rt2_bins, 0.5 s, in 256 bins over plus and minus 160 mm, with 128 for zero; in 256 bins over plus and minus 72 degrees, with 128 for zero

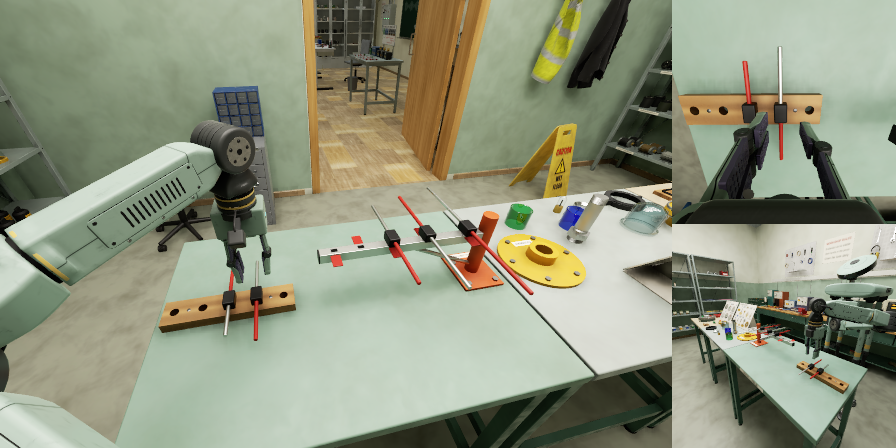R 672 94 895, 0 -1 -100, 6 -100 1, 40. Base. Camera 243 -12 1295, 80 -11 -58, -14 -99 0

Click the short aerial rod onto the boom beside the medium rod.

0 127 132 105 128 128 128 169 128 128 128
